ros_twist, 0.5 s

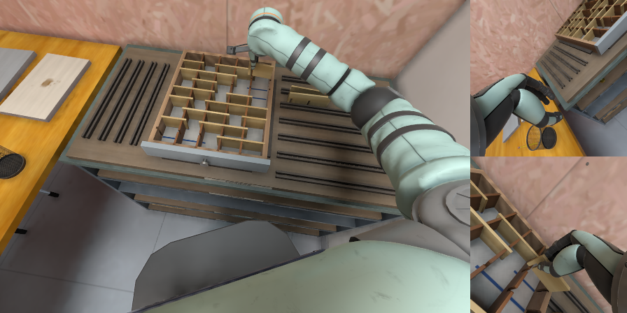R 641 -242 131, 4 -3 -100, 94 -34 5, 1, tips 13 32 104, 17 46 105, 4 45 105. L 403 390 228, 0 -1 -100, -90 43 0, 25, tips 13 -20 104, 18 -58 105, 3 -58 105. Base. Camera 124 -18 587, 42 -15 -89, -27 -96 4

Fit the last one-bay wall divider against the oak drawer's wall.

right_twist: {linear: {x: -0.001, y: 0.001, z: -0.020}, angular: {x: -0.02, y: 0.05, z: 0.14}}
right_gripper: {position: 0.001}
right_thumb: {thumb_x: 0.000, thumb_y: 0.000, thumb_z: 0.000}
right_index: {index_x: 0.000, index_y: 0.000, index_z: 0.000}
right_middle: {middle_x: 0.000, middle_y: 0.000, middle_z: 0.000}
left_twist: {linear: {x: 0.000, y: 0.000, z: 0.000}, angular: {x: 0.00, y: 0.00, z: 0.00}}
left_gripper: {position: 0.026}
left_thumb: {thumb_x: 0.000, thumb_y: 0.000, thumb_z: 0.000}
left_index: {index_x: 0.000, index_y: 0.000, index_z: 0.000}
left_middle: {middle_x: 0.000, middle_y: 0.000, middle_z: 0.000}
cmd_vel: {linear: {x: 0.000, y: 0.000}, angular: {z: 0.000}}
